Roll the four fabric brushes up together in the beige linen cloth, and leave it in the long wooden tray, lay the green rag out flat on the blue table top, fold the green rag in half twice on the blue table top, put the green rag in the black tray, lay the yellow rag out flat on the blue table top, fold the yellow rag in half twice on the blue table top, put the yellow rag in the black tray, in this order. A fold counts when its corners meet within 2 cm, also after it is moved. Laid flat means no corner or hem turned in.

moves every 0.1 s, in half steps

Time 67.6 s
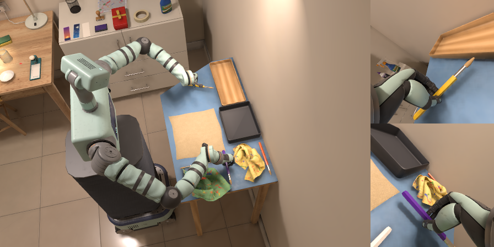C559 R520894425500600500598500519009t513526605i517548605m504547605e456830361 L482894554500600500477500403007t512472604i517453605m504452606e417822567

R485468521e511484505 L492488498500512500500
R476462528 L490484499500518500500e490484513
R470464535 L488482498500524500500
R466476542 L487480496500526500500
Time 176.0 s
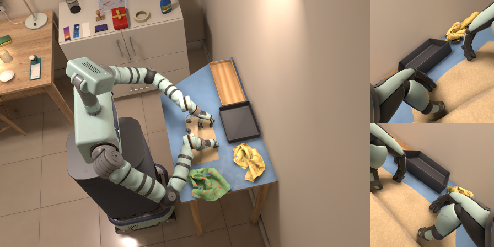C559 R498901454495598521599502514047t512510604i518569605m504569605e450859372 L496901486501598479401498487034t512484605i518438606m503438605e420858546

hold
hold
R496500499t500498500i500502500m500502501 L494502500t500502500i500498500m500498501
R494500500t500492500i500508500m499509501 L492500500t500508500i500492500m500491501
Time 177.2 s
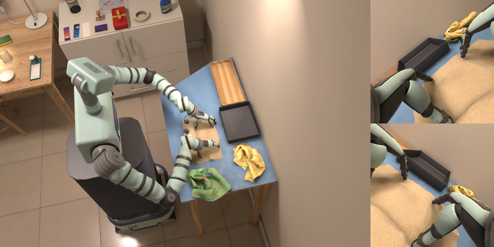C559 R495901454495598521599502513081t512490603i518589604m504602602e448860371 L493901486500598479401497487081t513510603i518414605m504397602e419859547

R492496498m499495502 L490496499t500501500m500513504
R492498498m500493502 L490498499m500509502
R492498500m500491502 L492500500m500507501
R494498500t500501501m500490502 L492500500500500500500m499507501
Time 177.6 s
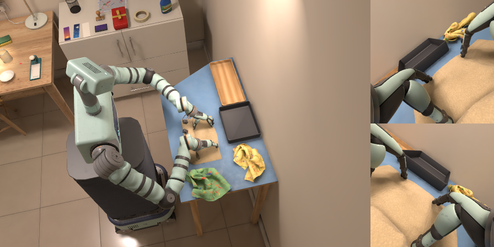C559 R494901454495598521599502514081t513489603i518589604m503596604e448860371 L491901485501598479401498487081t513510603i518411604m504408604e418860547

R494500500500500500500m500490502 L492500500
R492500500m500491502 L492500498m499506502
Rm500492502 L492500498
Rm500492502 L492500500
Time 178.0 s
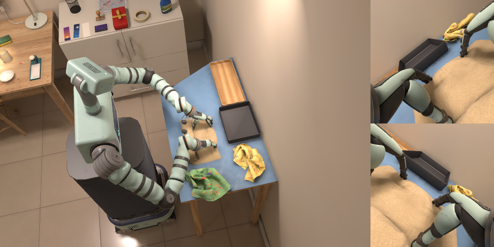C559 R493901454496598521599501514081t513490603i518589604m504591605e447861370 L490901485501598479401499487081t513510603i518411604m503410605e417860548

L492500500
Rm499493501 L492500500
hold
hold
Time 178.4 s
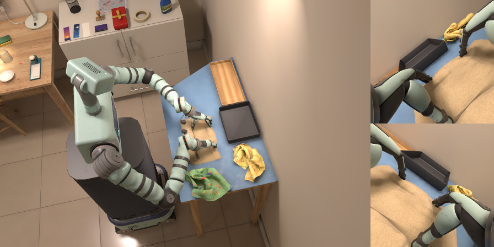C559 R493901454496598521599501514081t513490603i518589604m504589605e447861370 L489901485501598479401499487081t513510603i518411604m504410605e416860548

Rm499494501
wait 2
R498496499t499505501i500495501m500492500 L498494499500500500500t500490501i500506501m500507500
R498488499498500499500t499510501i500489501m500488500 L498488499502500501500t500484501i500511501m500511500
R501482498t500513501i500488501m500488500 L500482500502498501500t499484501i500512501m500511500
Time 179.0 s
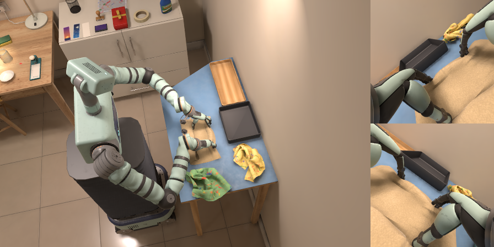C559 R493900454496598520599501514076t513494604i518583606m504582605e448861370 L489900485501598480401499487073t513502604i518417606m503417605e417860548

R503476497496500499500t500512500i500489500m500488500 L501476503504498499500t499487500i500507499m500511500
R504476495496498499500t500511500i500489500m500488500 L501476504t500487500i500507499m500512500
R504480495496498499500t500511500i500489500m500488500 L501480504504498499500t500489500i500509500m500512500
R504486495494498498500t500512500i500489500m500493500 L503486505505498497500t500494500i500511500m500512500
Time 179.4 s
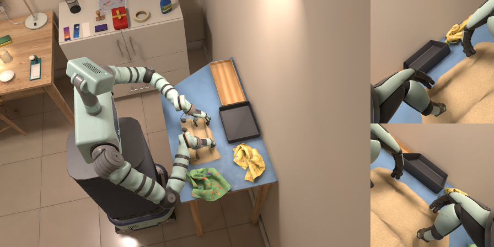C559 R494896453497598518599501515047t513508605i518569606m504567605e449859370 L490896486502599483401499485044t513487604i518429606m504431606e418859548

R506492494495498496500i500495500m500495500 L503492505505498497500t500497500i500510500m500505500
R507496492495500496500t500503500i500495500m500497500 L504494508506498500500t500498500i500505500m500504500
R507496492494500498500i500498500m499500500 L504496508506500500500t500499500
R509498490494498498500t500504499i500494499m500498500 L503498509506500500500t500493499i500504499m500504499
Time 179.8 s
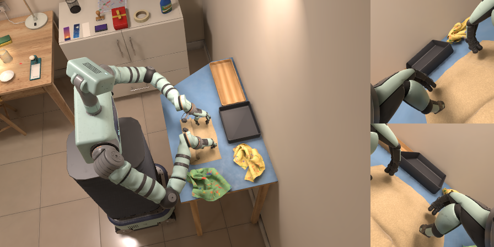C559 R496895451499599514599499515034t513516605i518563606m504562605e450857370 L491895488503599487401501484034t513484605i518437606m504437606e419858548

R510498488494498498500t500502500i500499500 L505498512506498500500t500500499i500502500m500501500
R510498488494498498500t500504500i500497500 L504498514506498500500t500499500
R510498487492498498500t500500501i500501500 L506498514508498500500t500502500
R510500487492498498500t500499500i500501500 L506498514509498499500t500501501
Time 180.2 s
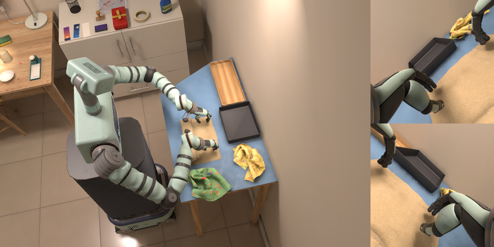C559 R499895448500600508599499517029t513519605i518559605m504561605e451856369 L492895491503600493401501483030t513482604i518439606m504439606e420857548

R513500485493500496500t500499500 L505500516509498499500e508490502
R513500485493500496500 L505500516508498500500
R510500487492498498500 L506500514506498500500
R510500488494498498500 L505500512504498499500
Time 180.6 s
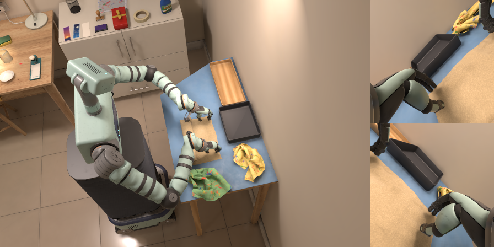C559 R502896445502600503598497518031t513518605i518561605m504561605e452855369 L494896495503600499402503482031t512483605i518439606m504439606e421855548

R507500492496500499500 L501500509504500501500
L500498506
hold
R498496499
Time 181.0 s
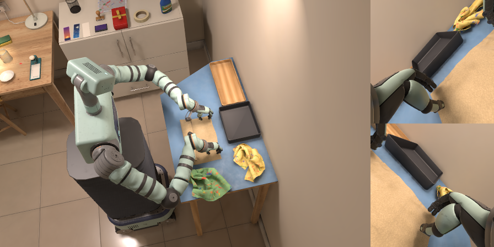C559 R503896444503600501598497518031t513518605i518561605m504561605e452854369 L495896496502600500402502482031t512483605i518439606m504439606e421855549

hold
R498498499 L498498499
R500504500 L500504500
R503508499 L502508501
R505514497 L503514503
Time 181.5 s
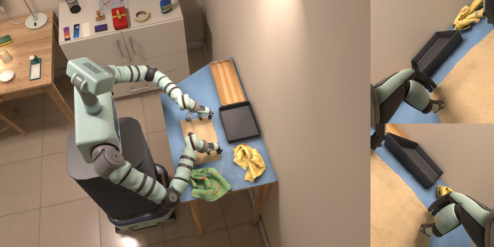C559 R504898443503600501598497518031t513518605i518561605m504561605e452855369 L495898496502600500402502482031t512483605i518439606m504439606e421855548

R508518496 L505518504
R506514495 L504514501
R503508499 L502508501
L500504500
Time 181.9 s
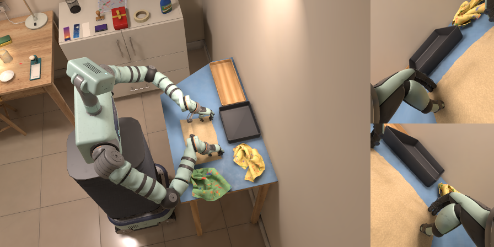C559 R505901443503600501598497518031t513517605i518561605m504561605e451856369 L496901497502600500402502482031t512483605i518439606m504439606e421856548

R498502499
hold
hold
Rt500505500i500495500m500495500 Lt500494500i500507500m500506500
hold
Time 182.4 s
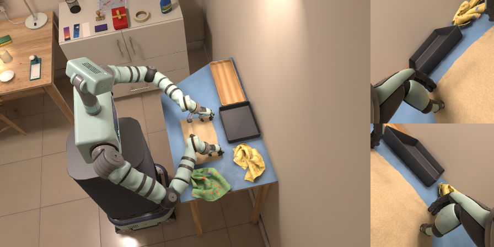C559 R505901443502600501598497518030t513518605i518560605m504560605e451856369 L496901497502600500402502482029t512482605i518440606m504440606e421856547

Rt500506500i500494500m500495500 Li500507500m500506500
Rt500506500i500494500m500495500 Lt500494500i500507500m500506500
R501502498t500506500i500494500m500495500 Lt500495500i500507500m500506500
Rt500506500i500494500m500495500 Lt500494500i500507500m500506500
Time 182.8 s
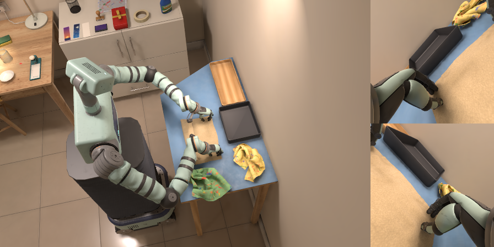C559 R505901443502600501598498518019t513522605i518553606m504553605e451856369 L496901497502600500402502482015t513476605i518449606m504448606e421856547

Rt500507500i500494500m500495500 Lt500493499i500507499m500506499
Rt500507499i500494500m500495500 Lt500493499i500507499m500506499
Rt500508499i500494500m500495500 Lt500494500i500507499m500506500
Rt500508499i500494499m500495500 Lt500495500m500505500
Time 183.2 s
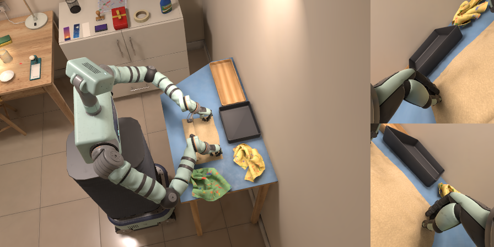C559 R505901443502600501598497518007t513527605i518546606m504548605e451856369 L496901497502600500402502482001t513470605i518457605m504455605e421856547

Ri500493499m500495500 Lt500495500i500505499m500505500
Rt500506500m500495500 Lt500494500m500505500
Rt500506500i500496499m500495500 Lt500493500m500504500
Rt500506500m500495500 Lt500492499m500503500
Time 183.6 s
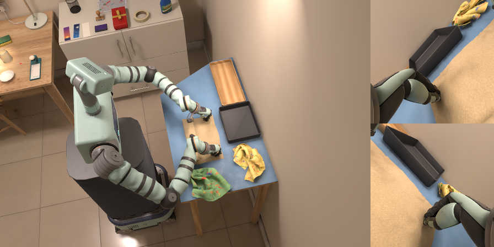C559 R505901443503600501598497518000t513531605i518540605m504542606e451856369 L496901497502600500402502482000t512467606i518459605m504460606e421856547

R500502500t500508499m500496500 Lt500493498m500502499
Rt500509499 Lt501488496i499507497m500504498
Rt500509497i499495498m500498499 Lt501486496i499508497
Rt501513496i498493497m500497498
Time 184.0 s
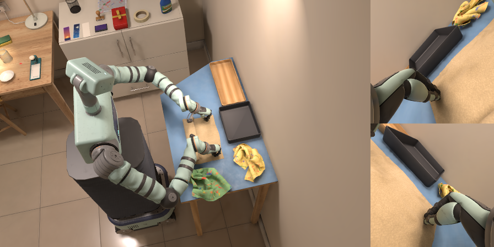C559 R505901443502600501598497518000t512533606i519540605m504539606e451856369 L496901497502600500402502482000t512465606i519459605m503461605e421856547

Rt501515496i498492497m500496498 Li498508497m501504498
Lt501487496
hold
hold
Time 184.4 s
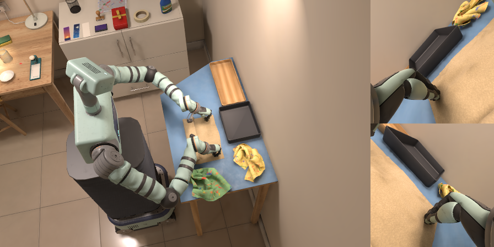C559 R505901443503600501598497518000t512535606i518540605m503538605e451856369 L496901497502600500402502482000t512464606i518459605m504462605e421856547

hold
R497502497 L496500501
R494502498
R494502498 L494500500
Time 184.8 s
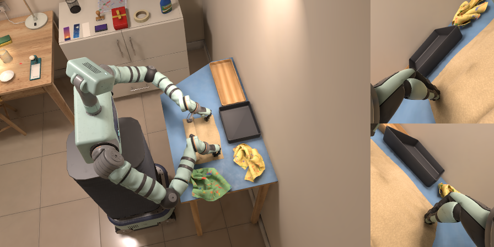C559 R505901443503600501598497518000t511536605i518540605m503537605e451856369 L496901497502600500402502482000t512464606i518459605m504462605e421856547

R495502496
R493500496 L494500500
R492502498 L494500500
R494502498 L494500500
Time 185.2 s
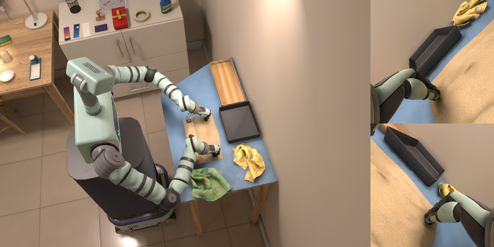C559 R504901443503600501598497518000t512536605i518540605m503537605e451856369 L495901497502600500402502482000t512464605i518459605m504462605e420857548

R492502498 L494500500
Re503494499 L492500500
R492502498
L494500498
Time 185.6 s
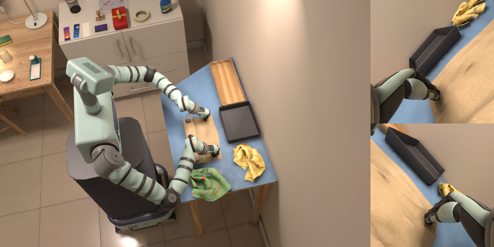C559 R503901442503600501598497518000t512536605i518540605m503537605e451855368 L494901497503600500402503482000t512464605i518459605m504462605e420857548

R494502498
R496502499499500502500 L496500501
R496502499
hold
hold
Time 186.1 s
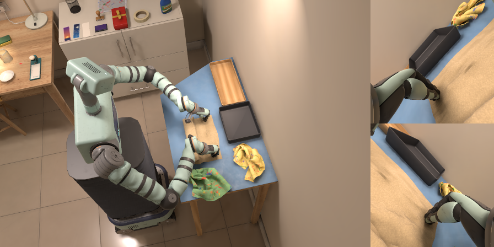C559 R503901442502600501598498518000t512536605i518540605m503537605e451855368 L494901496502600500402502482000t512464605i518459605m504462605e420857548

hold
R494496498501500498500 L496494501
R492490498 L492488500501500498500
R490482499499500496500 L490480497502500494500
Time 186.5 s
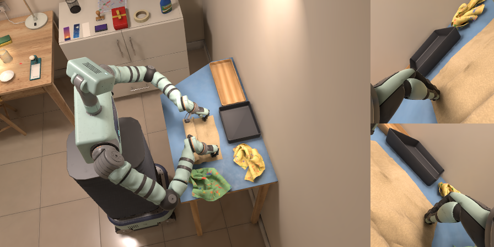C559 R502900442503600501598497518000t512536606i518540605m503537605e451855367 L493900496504600501402504482000t512464605i518459605m504462605e419857549

R488476498500500494500t502512496 L488476498502498494500
R489474496502500494500 L488474498502500494500
R488474498502500494500 L488474498502500494500t501499499i500499500m500497500
R488476498500500494500t501501499i500501501m500504500 L490476499502500494500
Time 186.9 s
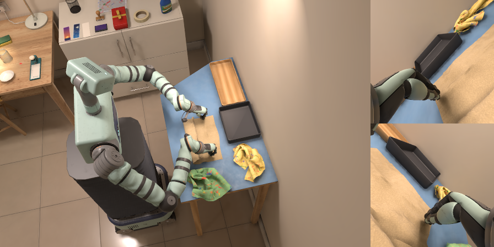C559 R500896442507600502598492518000t512536606i518540605m503537605e450855365 L491895496508600502402508482000t512464606i518458605m504461605e418857550

R490476499500500494500 L490476497499500496500m500497500
R492480500t501502499 L490480497499500496500t500497499i499502500
R494486500501500498500 L492486500t500496498i499503499
R496492499 Lt500496499
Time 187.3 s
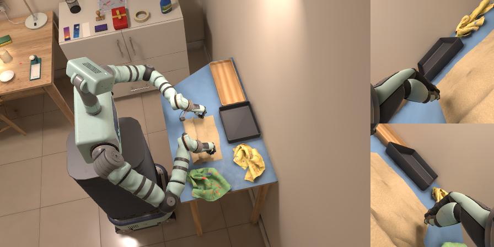C559 R499892442511599502598489518000t512534605i518541605m503541605e450855365 L490891496511599502402511482000t512465605i517458605m504459605e417857551

Rt501504499 Lt500498499i500502499
Rt501503499 Lt501497499
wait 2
Lt501496499
hold
R500498500t501501499i500503500m500502500 L502498501t501499499i501497501m500498500
R504502501499500502500t500491500i501512502m500511501 L506502500499500502500t500509500i501488502m500489501e511492499
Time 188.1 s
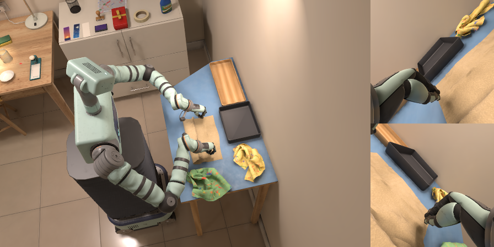C559 R499892442511599502598489518000t512534605i518542605m503542605e450855364 L490892496511599502402511482000t512466605i518459605m504458605e418857551

R508504502499500504500t500482500i501520501m500518501 L512506502501500504500t500518500i501479501m500482501
R512508502500500506500t501481500i501521501m500518500 L518506503500500506500t500519500i500479500m500482500
R514510502500500508500t501487499i500516499m500514499 L518508503498500508500i499486498m500486499
R514508502498500508500i499508498 L518508503498500508500i499492498
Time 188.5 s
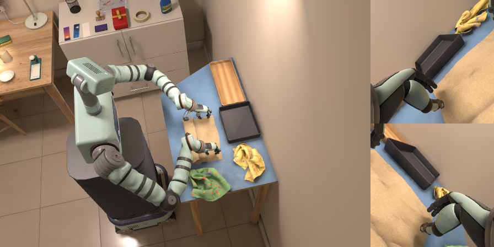C559 R501894442507600502598493518028t512518605i519559607m503559606e451854366 L493894496506600502402507482028t512482605i518441606m504441606e420855550

R513508504498500508500 L518508502498500506500t501502499
R513508504500500506500t500499500 L518508503498500506500i500499500
R510508501500500506500 L516508503498500506500t501500500
R508504500 L512504502501500504500
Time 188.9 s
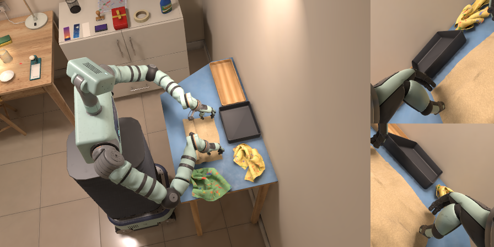C559 R505897443500600501598500518037t513514604i518564605m503564605e453854369 L498897497500600500402500482037t513485604i518436605m504436605e423854547

R504504501499500502500 L506504502
R499506502 L500508500500500500500
R497512501 L497512501
R498516499 L496516501
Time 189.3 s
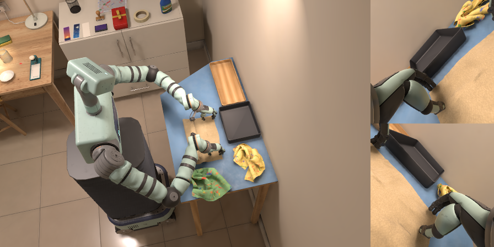C559 R506899443499600500598501518037t513514604i518564605m503564605e453854370 L499899497499600500402499482037t513485605i518436605m504436605e423855546

R498514499 L496514499
R498510499 L498510499
R498506499 L500506500
hold
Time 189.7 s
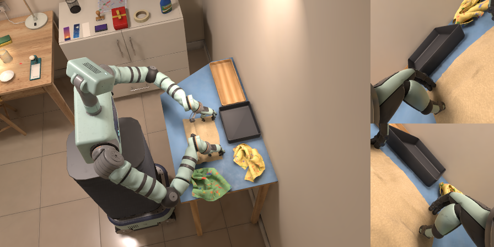C559 R506901443500600501598500518037t513514604i518564605m503564605e452855370 L499901497500600500402500482036t513485605i518436605m504436605e423856546

hold
Rt500501500 Lt500499500i500501500
R496504499t500506500i500494500m500495500 L496502501t500493500i500506500m500506500
Rt500512500i500489500m500489500 Lt500488500i500511500m500511500
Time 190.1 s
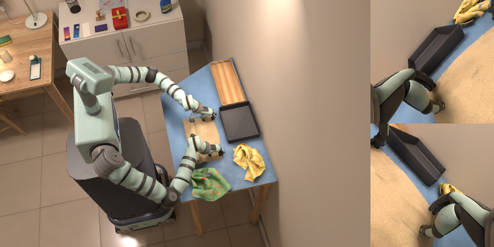C559 R505901443500600501598500518036t512515604i517564605m503563605e452855370 L499901497500600500402500482035t513484605i518437605m504437605e423856546

R494504498i500488500m500489500 L496502499t500496500i500505500m500504500
Rt501504499i500498500m501500500 L494502498t500493499i500505499m500501500
R495504496t501509498i500495499m500499500 Lt501488497i500507498m500503499
Rt501513496i500493498m500497499 L496502501t501486496i500509498m500505499
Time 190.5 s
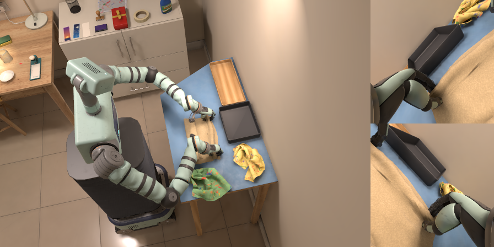C559 R505901443500600501598500518016t513526603i518555605m503556605e452856370 L498902497500600500402500482014t513473603i518447604m504444604e422856546

R494504498t501513497i500492498 L494502500
Lt501493498i500505499m500503500
R492502498i500497499m500498500e503494499 L492500500m500502500
R492500498t500503499i500497499m500498500e503494499 Lt500497500i500503499
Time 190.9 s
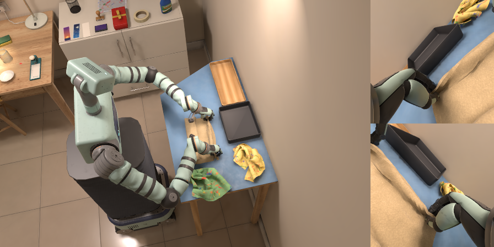C559 R504902443500600501598500518001t514536601i518548603m503551603e452855369 L497902497500600500402500482001t514464601i518452603m504449604e422856546

Lm500501500
L496498499t500497499i499503499m500502500
Rt500502500i500498500 Lt500498500i499503500
Rt500501500m500500501 Lt500501500i500501500m500500501
Rt500500501i500499501 Lt500502501i500500501
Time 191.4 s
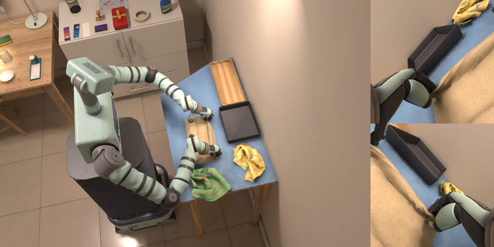C559 R504902443500600501598500518000t513536602i518548603m503549604e452855369 L497902497500600500402500482001t513465602i517453604m504450604e422856546

Lt500500501i500501500
Rt500501500i500498500m500499500 Lt500498500i500502500m500501500
Rt500503499i500497499m500498500 Lt500497499i500503499
Lt500496499m500502500
Li500503499
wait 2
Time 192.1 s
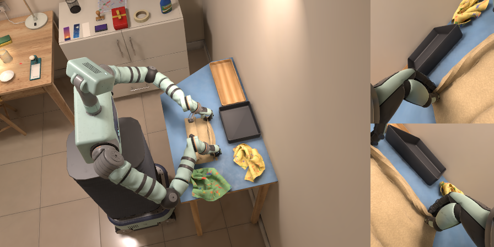C559 R504902443499600501598500518000t513535603i518547604m503548604e452855369 L497902497500600500402500482000t513465603i518454604m504452604e422856546

Li500504499m500501500
R498500499
hold
Lt500495498
R496498499 L498498499m500501500
R494494498501500498500 L496492501
R494488498 L494486500501500498500
R492480500499500496500 L492480500500500494500
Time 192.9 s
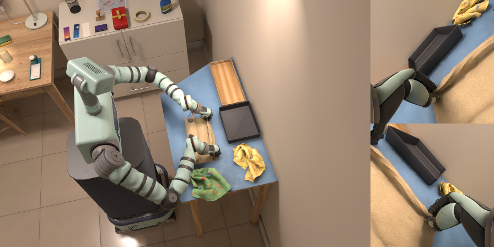C559 R503901442500600501598500518000t513535602i518547604m503548604e451855368 L497901497500600500402500482000t513465603i518454604m504453604e421856547

R490474499500500492500 L490476499500500492500
R490474499502500492500 L490474499502500492500
R490476497502500494500 L492474498502500494500
R492476498500500494500 L492476498502500494500
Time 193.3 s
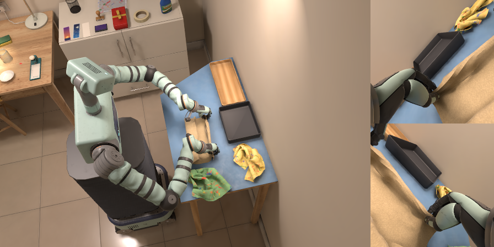C559 R502896442505600502598495518000t513535602i518547604m503548604e451854366 L495896497505600501402505482000t513465603i518454604m504453604e420856548

R492476500500500494500 L490476497502500494500e501492509
R492480500502500494500 L492480500501500496500
R494486500 L496486501499500496500
R496492499 L496492499
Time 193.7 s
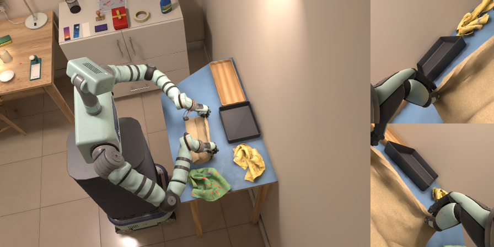C559 R501892442509600503598490518000t513535602i518547604m503548604e450854365 L494892496509600502402510482000t513465603i518454604m504453604e420855550

L496496499500500500500
hold
hold
R490492499499500496500 L492492500501500496500
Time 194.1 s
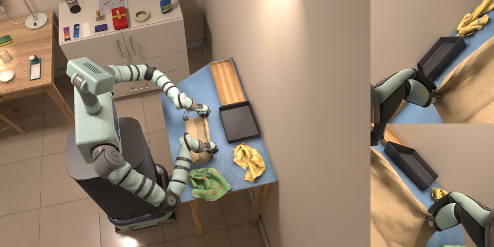C559 R501892442510599502598490518000t513535602i518547604m503548604e450854365 L494892496510600502402510482000t513465603i518454604m504453604e420855550

R480486498500500492500 L482486497502500494500
R472484495501500490500 L474484496501500490500
R468482494502500486500 L470484495502500488500
R466488494502500486500 L466488494502500486500
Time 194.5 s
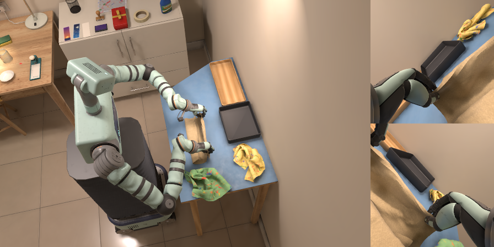C559 R495889441519598504596481518000t513535602i518547604m503548604e448856362 L489889495518598503403518482000t513465603i518454604m504453604e417857552

R466492494502500486500 L464492493502500486500
R466496494502500486500e481510486 L464494493503500484500
R468498494503500484500e481510486 L462498494503500482500
R470498495503500484500e481512488 L460498494503500482500
